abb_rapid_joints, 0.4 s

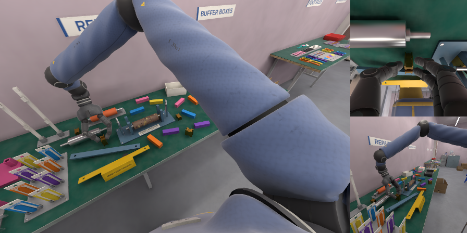R joints 111 -9 -129 79 -61 59 -103, 658 177 805, -51 -10 -85, 13 -99 4, 26, tips 0 -25 176, 15 23 178, -15 24 178. Torso joints 552. Base. Camera 133 -31 1370, 66 -26 -71, -36 -93 0
MoveAbsJ [111.2,-9.5,-129.2,78.9,-61.5,58.5,-103.0], vmax, fine, tool0;
g_MoveTo 26.3;
Set_thumb [0.0,-25.3,176.4];
Set_index [15.2,23.5,177.8];
Set_middle [-15.2,23.6,178.2];
Set_torso [552.1];
Set_base [0.0,0.0,0.0];

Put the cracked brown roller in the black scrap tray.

MoveAbsJ [111.6,-9.3,-129.0,79.2,-61.6,58.7,-103.0], vmax, fine, tool0;
g_MoveTo 26.6;
Set_thumb [0.0,-24.9,176.3];
Set_index [15.2,23.5,177.7];
Set_middle [-15.2,23.7,178.1];
